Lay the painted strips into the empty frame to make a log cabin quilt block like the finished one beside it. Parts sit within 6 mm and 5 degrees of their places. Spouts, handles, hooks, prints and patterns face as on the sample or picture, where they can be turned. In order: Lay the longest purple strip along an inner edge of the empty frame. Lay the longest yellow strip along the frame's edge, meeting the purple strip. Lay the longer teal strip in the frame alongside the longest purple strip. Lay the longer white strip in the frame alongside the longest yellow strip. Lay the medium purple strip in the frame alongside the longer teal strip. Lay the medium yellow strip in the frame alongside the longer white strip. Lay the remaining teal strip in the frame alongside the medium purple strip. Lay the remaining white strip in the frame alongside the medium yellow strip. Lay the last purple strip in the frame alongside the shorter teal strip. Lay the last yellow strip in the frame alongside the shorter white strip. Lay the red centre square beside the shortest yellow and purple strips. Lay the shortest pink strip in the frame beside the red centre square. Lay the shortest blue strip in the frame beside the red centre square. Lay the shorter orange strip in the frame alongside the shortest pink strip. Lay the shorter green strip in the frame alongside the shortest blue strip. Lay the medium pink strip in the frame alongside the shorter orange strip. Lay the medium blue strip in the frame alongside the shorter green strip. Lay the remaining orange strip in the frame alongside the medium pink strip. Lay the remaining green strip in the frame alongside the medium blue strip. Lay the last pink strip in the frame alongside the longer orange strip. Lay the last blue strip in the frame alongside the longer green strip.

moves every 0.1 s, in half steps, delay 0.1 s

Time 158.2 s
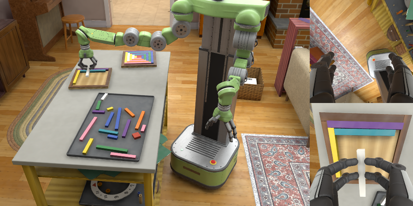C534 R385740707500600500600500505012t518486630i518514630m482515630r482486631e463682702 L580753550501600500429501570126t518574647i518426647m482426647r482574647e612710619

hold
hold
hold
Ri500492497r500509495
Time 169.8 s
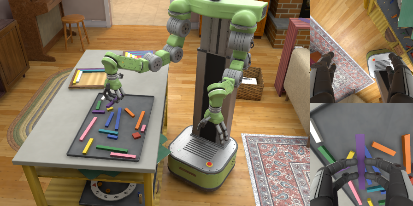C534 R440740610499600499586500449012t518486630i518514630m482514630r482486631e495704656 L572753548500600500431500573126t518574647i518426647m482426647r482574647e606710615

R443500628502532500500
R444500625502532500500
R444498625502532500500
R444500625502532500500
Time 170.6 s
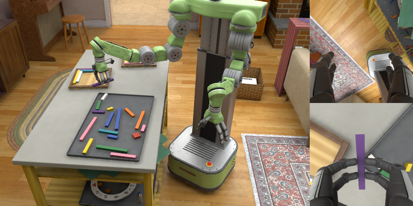C534 R416740662501600499553499415012t518486630i518514630m482514630r482486631e486704679 L571753548500600500431500573126t518574647i518426647m482426647r482574647e606710614

R444498623500534502500
R444498623500532502500
R444498623500532502500
R444496623502532502500
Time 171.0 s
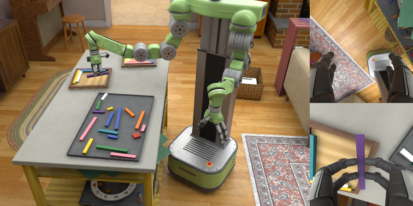C534 R404740688500600499532499405012t518486630i518514630m482514630r482486631e477704690 L571753548500600500431500573126t518574647i518426647m482426647r482574647e606710614

R446496621502532502500
R451496613502530502500
R457496600500526502500
R467496576500520502500
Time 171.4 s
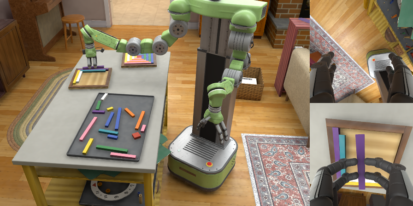C534 R392740713501600500510499400012t518486630i518514630m482514630r482486631e467699702 L571753548500600500431501573126t518574647i518426647m482426647r482574647e606710614

R478496551500514502500
R489496523i500492496m500493497
hold
R502498500
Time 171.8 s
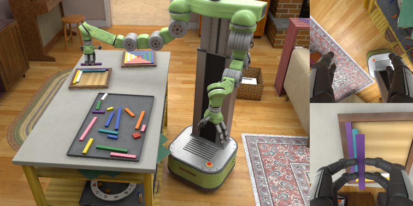C534 R388740722500600499501499400012t518486630i518514630m482514630r482486631e462694708 L571753548500600499431501573126t518574647i518426647m482426647r482574647e606710614

hold
hold
R504498500500500502500
R504508498
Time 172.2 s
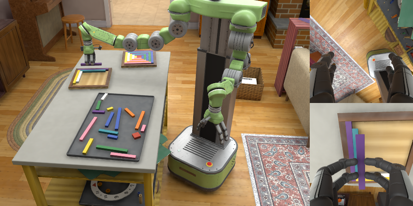C534 R388740722500600499502499400012t518486630i518514630m482514630r482486631e462694708 L571753548500600500431501573126t518574647i518426647m482426647r482574647e606710614

R505528495
R507542493
R507548493500502500500
R506542497
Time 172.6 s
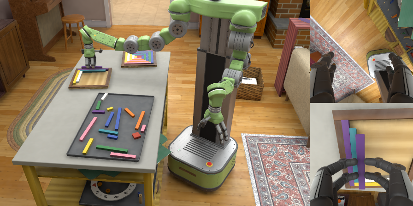C534 R388746721500600500501500400012t518486630i518514630m482514630r482486631e463698708 L571753548500600500431501573126t518574647i518426647m482426647r482574647e606710614

R506536499
R504524500
R500514502
R498506504
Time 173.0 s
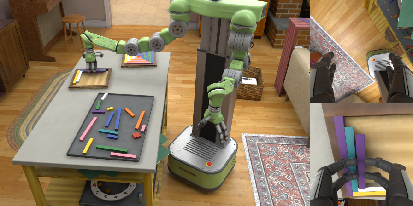C534 R389754721500600500501500400012t518486630i518514630m482514630r482486631e464702707 L571753548500600499431501573126t518574647i518426647m482426647r482574647e606710614

R499502506
R499500506
hold
hold
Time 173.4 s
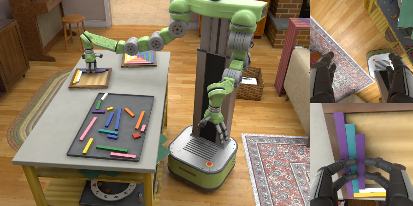C534 R388755721500600500501500400012t518486630i518514630m482514631r482486631e464701708 L571753548500600500431501573126t518574647i518426647m482426647r482574647e606710614

Rt500503498i500494497m500495498r500506497
Rt500501499i500498499m500498499r500502499
Rt500499500i500501500m500501500r500499500
R502494500t500498500r500498500
R502484500t500497500i500502500m500502500r500497500
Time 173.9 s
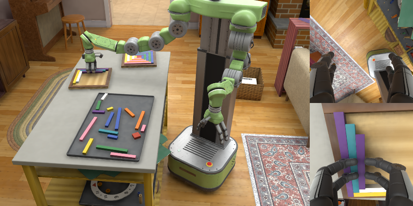C534 R388755722499600500501500400012t518486630i518514630m482514631r482486631e464701708 L571753548500600500431501573126t518574647i518426647m482426647r482574647e606710614

R502472498500498500500t500496500i500504500m500504500r500496500
R505460491500494500500t500496500i500505500m500505500r500495500
R505450477500490500500
R507450455500480500500t500498501
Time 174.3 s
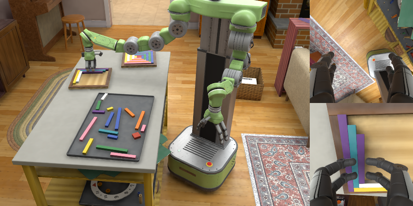C534 R388750721499600500502500400020t518481630i518517630m482518631r482482631e463700707 L571753548500600499431501573126t518574647i518426647m482426647r482574647e606710614

R508456431500468500500
R511468406500456498500i500501500
R513476390500448498500
R512486382500444500500
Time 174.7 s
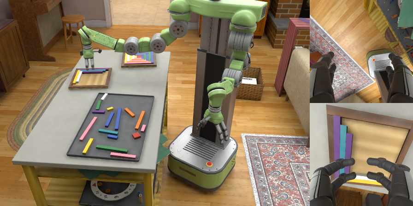C534 R389741707499600500524500403024t518479631i518520630m482520631r482480631e464698701 L571753548500600499431501573126t518574647i518426647m482426647r482574647e606710614

R512494382500442500500
R514498380500442500500
R514498383500444500500
R513498390500448500500
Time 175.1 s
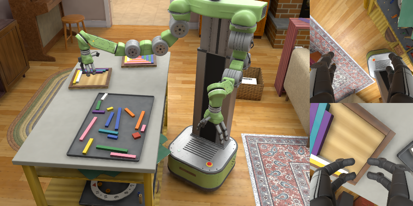C534 R391740682500600500561500421025t518479631i518520630m482520631r482480631e465698688 L571753548500600499431501573126t518574647i518426647m482426647r482574647e606710614

R511496404498454500500
R507496427498466500500
R506498451500476500500
R505498475
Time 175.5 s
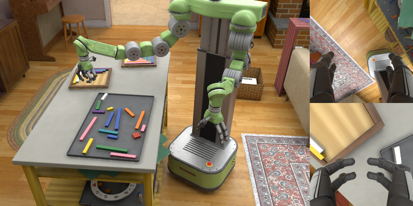C534 R393740662500600500583500445025t518479631i518520630m482520631r482480631e466696678 L571753548500600500431501573126t518574647i518426647m482426647r482574647e606710615

hold
R502496502498500500500
hold
hold
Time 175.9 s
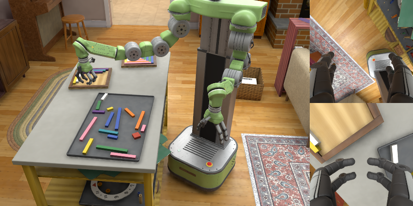C534 R393740659500600500586500449025t518479631i518520630m482520631r482480631e466696677 L571753548500600499431501573126t518574647i518426647m482426647r482574647e606710615

hold
hold
R504496500
R506496499
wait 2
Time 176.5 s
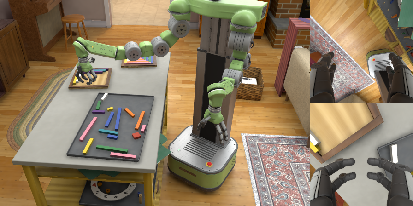C534 R393740659500600500586500449025t518479631i518520630m482520631r482480631e466696677 L571753548500600500431501573126t518574647i518426647m482426647r482574647e606710615

hold
B503501502
B510506510
B520513520
B531521531
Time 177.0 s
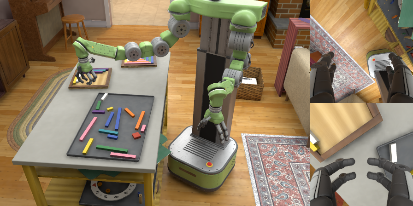C534 R393739656500600499587500450025t518479631i518520630m482520631r482480631e466696674 L572752547500600499431501572126t518574647i518426647m482426647r482574647e606710613

R505498489502500502500 B540527539
B547531546
B551534551
B552536553
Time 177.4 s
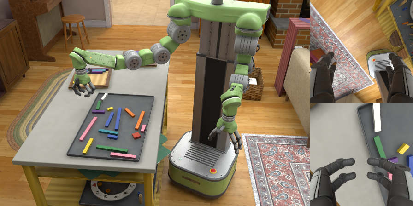C534 R397740616500600500592500460025t518479631i518520630m482520631r482480631e467696642 L587753527500600500423501564126t518574647i518426647m482426647r482574647e613710597

R503496506 B551536552
B548533549
B543529544
B536524536
